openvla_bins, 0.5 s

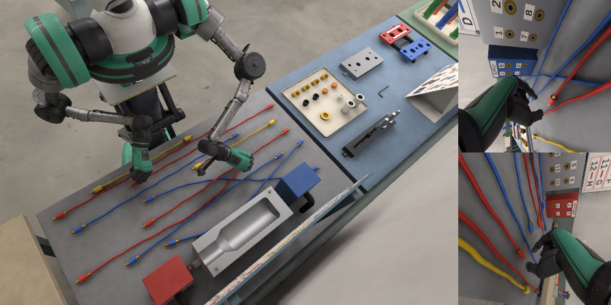R -360 98 1062, -62 66 43, 58 75 -31, 13, tips 15 27 125, 15 67 125, 6 44 74, -10 40 66, -21 39 59. L 64 34 1131, 31 -11 94, -79 -57 20, 14, tips 15 -27 124, 16 -67 125, 6 -43 75, -10 -40 66, -22 -39 59. Base. Camera 1068, 10 -45 -89

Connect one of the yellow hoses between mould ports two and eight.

128 128 128 128 128 128 37 128 128 128 128 128 128 128 128 128 128 128 128 128 128 128 126 133 134 129 128 127 37 128 128 128 128 128 128 128 128 128 128 128 128 128 128 128 128 128 128
